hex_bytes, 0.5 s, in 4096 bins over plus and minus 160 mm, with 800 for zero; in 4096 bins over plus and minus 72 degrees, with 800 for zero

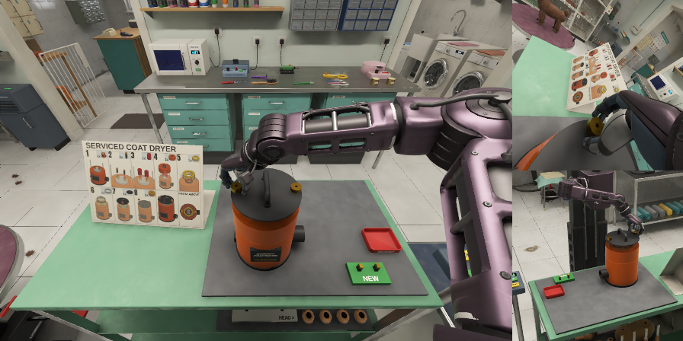R -49 371 355, 1 100 -1, -80 1 60, 34, tips 12 15 104, 20 62 105, 5 63 105, -8 33 52, -18 33 48. Base. Camera 653, 0 66 75, 100 0 0

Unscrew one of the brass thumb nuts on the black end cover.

80780080D802810E7691D8008008008008008008008008008027FF80D7FA80180C800800800
